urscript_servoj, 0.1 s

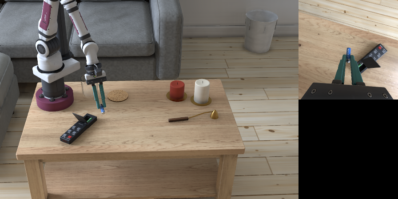R joints -11 9 145 129 -15 99, 307 14 117, 34 -12 -93, -53 -85 -8, 13. Camera 1428 -952 1147, -55 62 -56, 74 67 1
servoj([-0.1896, 0.1585, 2.5244, 2.2600, -0.2621, 1.7312])
rq_move(214)

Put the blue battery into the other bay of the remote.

servoj([-0.2936, 0.2047, 2.4844, 2.5115, -0.5218, 1.9761])
rq_move(226)
